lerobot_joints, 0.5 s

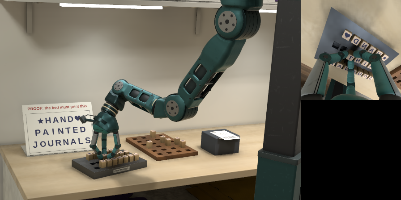R joints 7 27 72 38 -90 102, 550 11 52, 2 -2 -100, -27 -96 2, 17, tips 0 -17 152, 14 8 152, -15 9 152. Torso joints 751. Base. Camera -545 1348 649, 55 -81 -22, -82 -57 5
{"j1.pos": 6.6, "j2.pos": 26.7, "j3.pos": 72.5, "j4.pos": 38.2, "j5.pos": -90.2, "j6.pos": 101.8, "grip.pos": 12, "thumb_x.pos": 0.0, "thumb_y.pos": -16.8, "thumb_z.pos": 151.7, "index_x.pos": 14.4, "index_y.pos": 8.3, "index_z.pos": 152.0, "middle_x.pos": -15.2, "middle_y.pos": 8.8, "middle_z.pos": 151.6, "t1.pos": 751.0, "forward.pos": 0.0, "left.pos": 0.0, "turn_left.pos": 0.0}

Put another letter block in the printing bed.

{"j1.pos": 7.8, "j2.pos": 28.0, "j3.pos": 68.6, "j4.pos": 40.5, "j5.pos": -89.9, "j6.pos": 100.4, "grip.pos": 15, "thumb_x.pos": 0.0, "thumb_y.pos": -19.8, "thumb_z.pos": 151.7, "index_x.pos": 17.0, "index_y.pos": 9.7, "index_z.pos": 152.1, "middle_x.pos": -17.8, "middle_y.pos": 10.1, "middle_z.pos": 151.7, "t1.pos": 751.0, "forward.pos": 0.0, "left.pos": 0.0, "turn_left.pos": 0.0}
